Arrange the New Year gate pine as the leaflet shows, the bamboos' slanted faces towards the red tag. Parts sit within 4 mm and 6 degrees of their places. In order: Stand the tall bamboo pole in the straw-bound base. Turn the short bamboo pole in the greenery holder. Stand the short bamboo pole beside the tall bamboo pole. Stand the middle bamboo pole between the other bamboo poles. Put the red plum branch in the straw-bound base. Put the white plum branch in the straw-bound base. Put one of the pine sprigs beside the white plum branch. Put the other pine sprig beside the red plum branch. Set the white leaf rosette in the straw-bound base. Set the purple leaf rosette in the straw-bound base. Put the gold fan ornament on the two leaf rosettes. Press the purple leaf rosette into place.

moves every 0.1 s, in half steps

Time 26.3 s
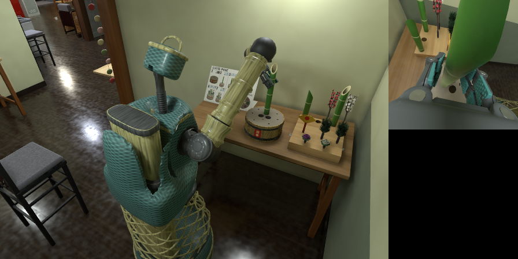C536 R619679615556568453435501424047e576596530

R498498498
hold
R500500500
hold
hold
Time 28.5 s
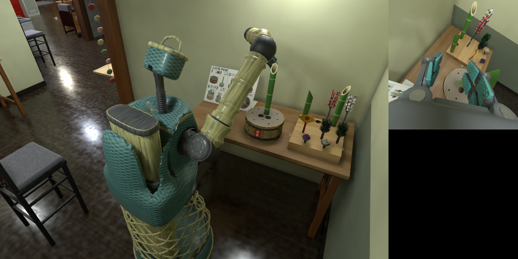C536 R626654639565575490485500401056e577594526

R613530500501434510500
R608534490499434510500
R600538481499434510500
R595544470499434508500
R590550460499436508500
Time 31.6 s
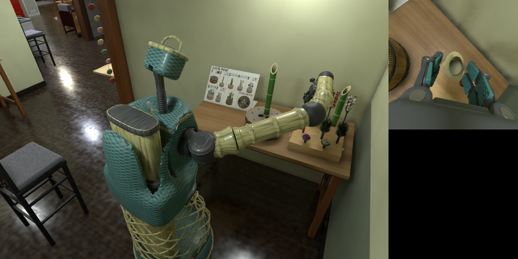C536 R692714621500588548600500500056e631657490

R497508506
hold
R498498502
R498498500500500500470
hold
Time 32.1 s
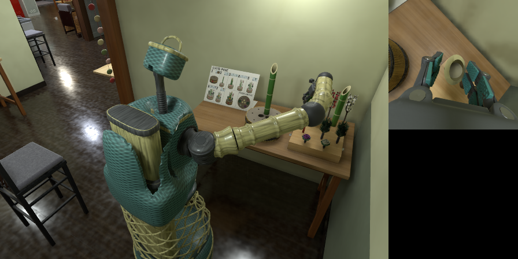C536 R692715622500588548600500500054e631658491

hold
hold
hold
R500498498
hold
hold
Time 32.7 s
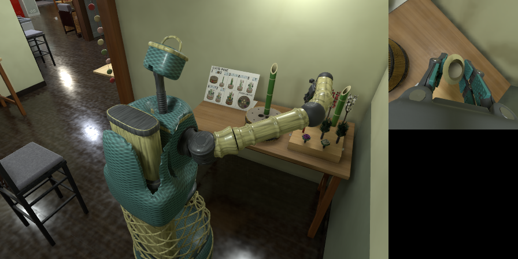C536 R692715622500588548600501500037e631658490

hold
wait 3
R496496502
hold
hold
hold
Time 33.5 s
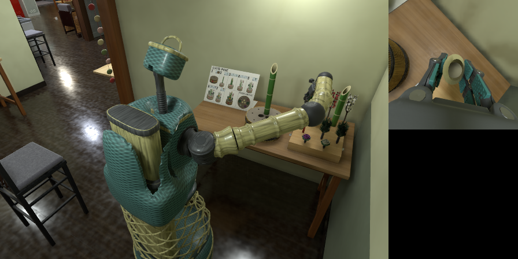C536 R692715622500588548600500500037e631658491

R498498502500506500500
R498498502500516500500
R496494501500528500500
R496494501500540500500
R496494501500552500500
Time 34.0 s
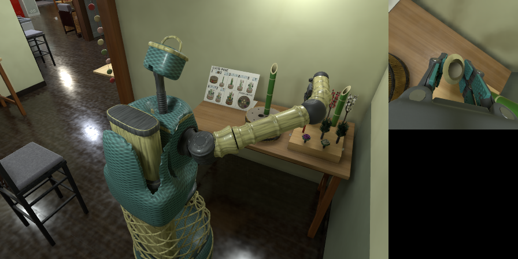C536 R691714622512588546597501474037e630654489

R496498501500562500500
R496496499500566500500
R496496501500564500500
R498498500500564500500
R498498500498564500500
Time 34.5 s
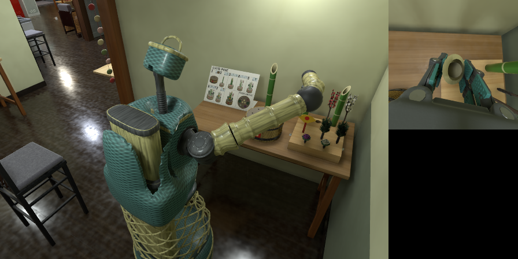C536 R691715622534588534569501427037e625640494

R496496502498566500500
R496496502498566500500
R496498502498564500500
R498498502498566500500
R497498504500566498500
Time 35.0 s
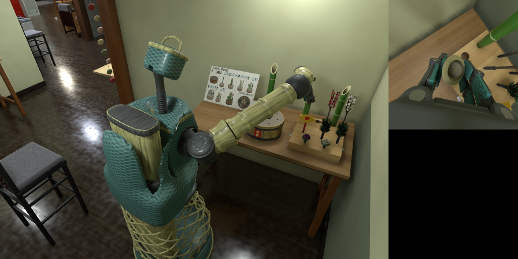C536 R691715623546589508514501401037e616633512

R497498504500564498500
R496498502498560500500
R498500502498554500500
R498502502498544500500
R498502502500534500500
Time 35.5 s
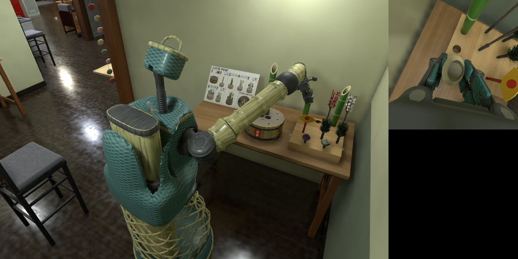C536 R691715623542589481458501409037e610638530

R498500500500524498500
R498500500500514498517
R498500500500506500500
hold
hold
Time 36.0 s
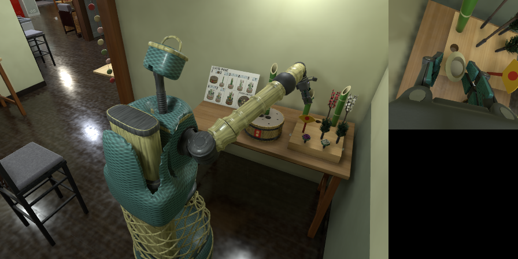C536 R691715623541589477450501413054e609640534

hold
R500498498
hold
hold
hold
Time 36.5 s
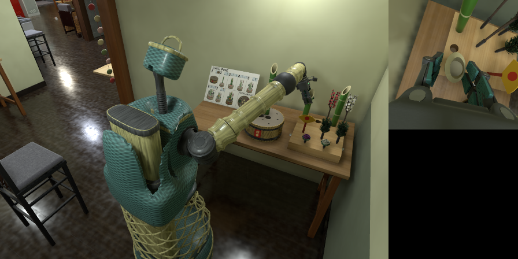C536 R691715623541588477450501413054e609640534

hold
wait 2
R500500500498494498500
R500502500498484496500
R498502498499470496500
R496500501499456492500e509462459
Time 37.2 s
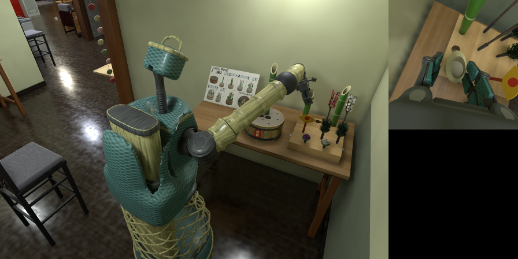C536 R691716623545587482462500408054e610638530

R496502501499446490500
R496504499499438490500
R499504496500434488500
R499506496502434488500
R498506498503434490500
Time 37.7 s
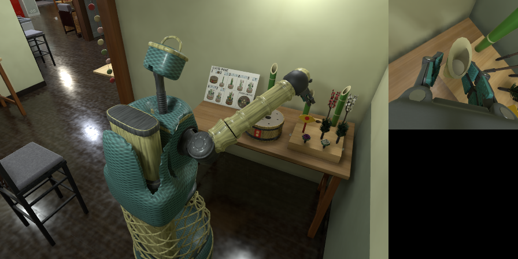C536 R690717623557582508513501401054e614629511

R498506500505434489500
R500506498507434491500
R501506496507434491500
R503504496509438493500
R502504498509442495500
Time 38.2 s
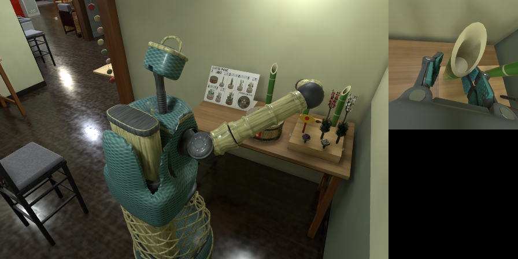C536 R690719622546574548572500431054e624635488

R500504500509446495500e541578426
R502504500510452497500e543602428
R506504497510456497500e536604439
R505504495508460497500
R502502498508466499500
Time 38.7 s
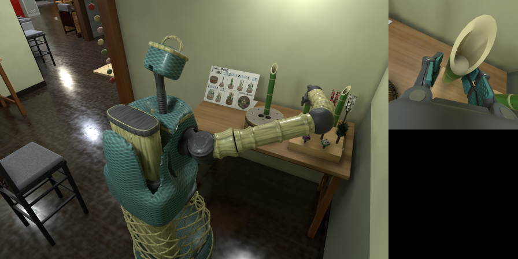C536 R691720622523569569595500469054e633657473

R502498498508476499500
R502500498504484499472
hold
hold
R496500502
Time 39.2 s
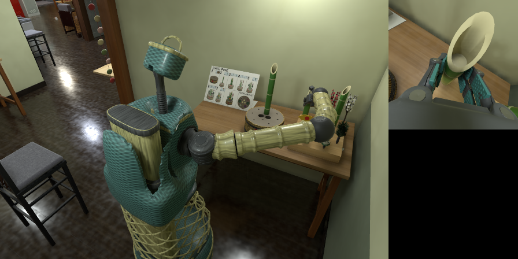C536 R692720621514566574598500481036e634665470

R496500502
hold
hold
hold
R498488502
R498472502
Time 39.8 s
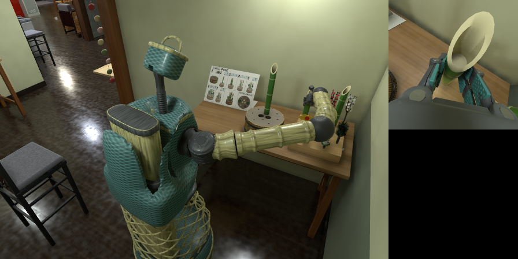C536 R691719622514566574598500481036e634664470

R498450502
R496434501
R496436499
R493448495
R482460486
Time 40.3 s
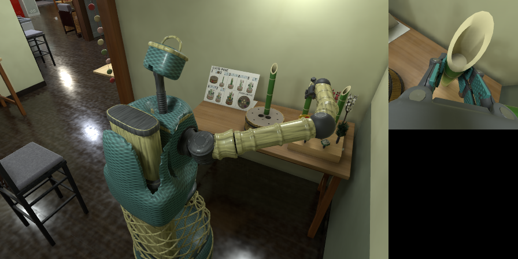C536 R691705621514566574598500481036e633659469

R465466476
R441460465
R423454453
R413448449
R409446447500498502500
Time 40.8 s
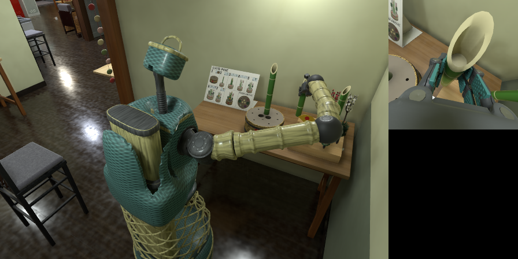C536 R671692609515566574598500481036e631652453

R408448445
R408448443
R401454452
R393466465
R387480484
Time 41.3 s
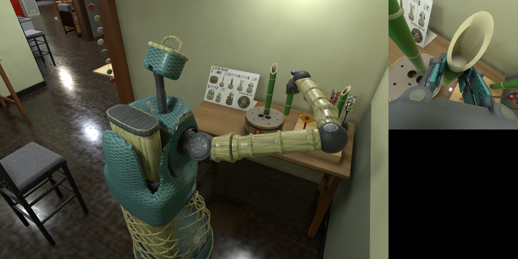C536 R644681597514566574598500481036e626649436

R385494499
R397506511
R416514519
R438522520e503492526
R456524518
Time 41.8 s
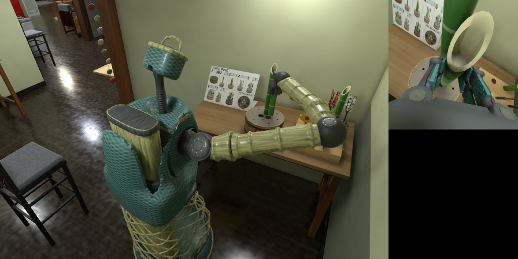C536 R621684601514566574598501481036e625645438

R475522509
R489516506
R496510502
hold
hold
hold
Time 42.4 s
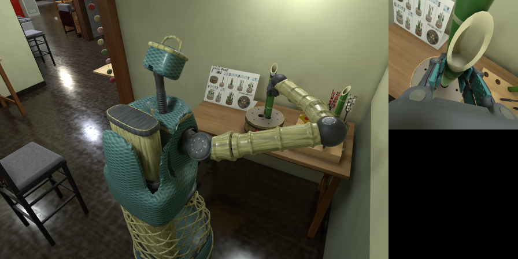C536 R619688602513566574598501482036e626645440

hold
hold
hold
R502500498
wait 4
R498500496
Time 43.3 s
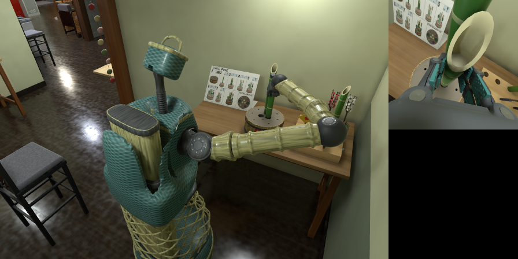C536 R619688602513566574598501482036e626645440

R499504494
R499508496
R498510500
R496510501
R496508501
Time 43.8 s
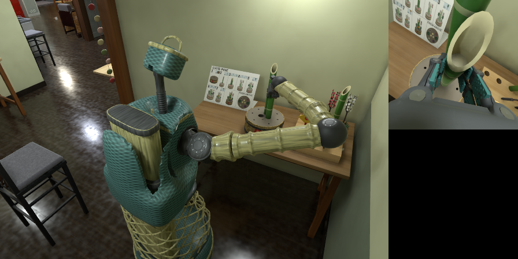C536 R619690601513566574598501482036e626646439

R500508498
R500506498
hold
R498500502
R498498500
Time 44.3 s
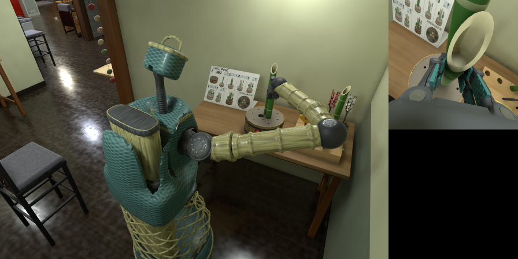C536 R619692601513566574598501482036e626647439

hold
hold
R498508502
R500520500
R500530500500502500500
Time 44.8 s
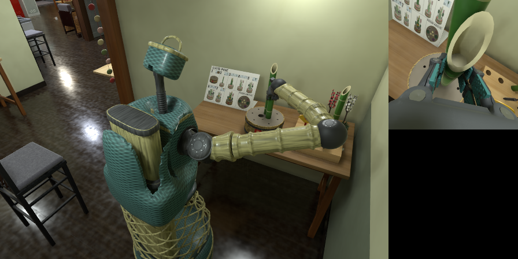C536 R619695601513566574598501481036e626647439

R500536498
R498538498500504500500
R500536500
R500526500
R498518498500502500510
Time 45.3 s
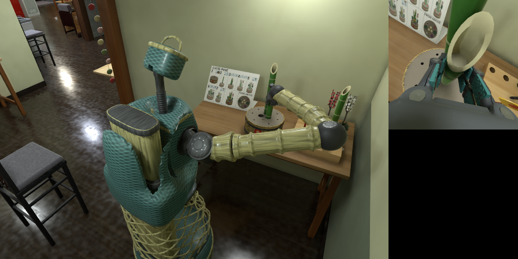C536 R619704601515566574598502479036e627650440

R498508498
hold
hold
R498500502
hold
hold
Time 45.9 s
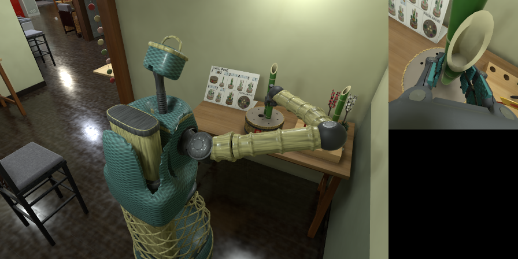C536 R619705601515566574598501478046e628650440

hold
R497490490
R493480479
R491464461
R491448447
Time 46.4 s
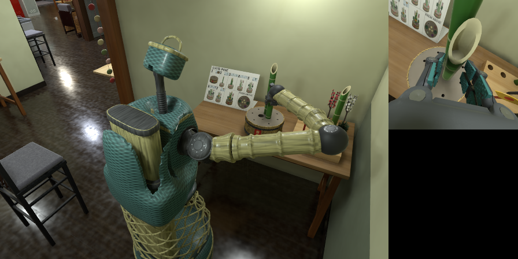C536 R618700596515566574598501478046e626651435

R494442438500504500500
R500440439500508500500
R514444450502514500500
R531450460502522500510
R551464475502532498500
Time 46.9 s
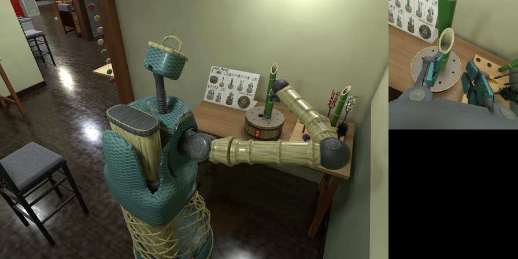C536 R622684580526564572594502465056e622655420

R568478495504540498500
R589496521504548498500e510474545
R606508537503556496500
R613514546503562496500
R615512548503564494500
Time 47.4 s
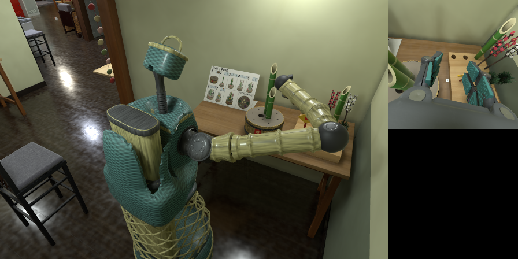C536 R647684586555562556570502429056e625647434

R615508550503566494500
R615506550501566494500
R616504552501568494500
R613502550501568494500
R609500546499566496500
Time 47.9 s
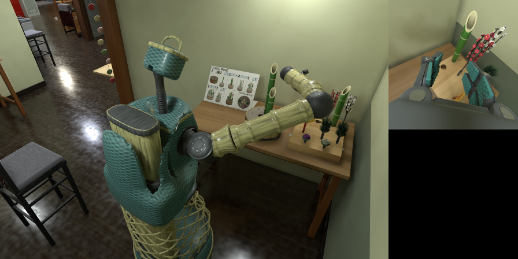C536 R682687600580559508509501400056e625634472

R602498543499562496500
R592498541499556496500
R582498538499550496500
R575502531499544496500
R573510521499536496500
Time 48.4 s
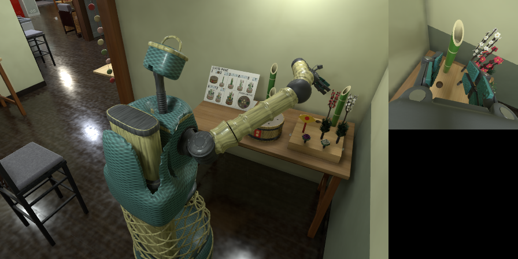C536 R704687608576559472465500406056e619639512

R568520507499528496500
R558526495499516496500
R543524488500506498500
R527516488500502498500
R513510494
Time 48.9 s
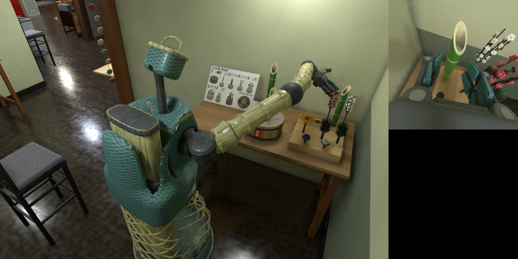C536 R719693607571558461451500413056e617650526

R504504499
hold
R500498498
hold
hold
hold
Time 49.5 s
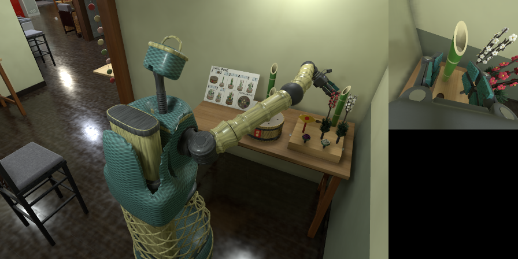C536 R720694606572558461452501413056e617650526

hold
hold
R498498502
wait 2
R496498502
hold
R498500500
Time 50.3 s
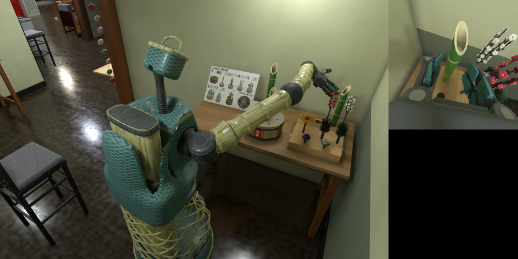C536 R719694607572558461452501412056e617650526

R507506495
R517512490
R526522485500502500500
R532528480
R534528480
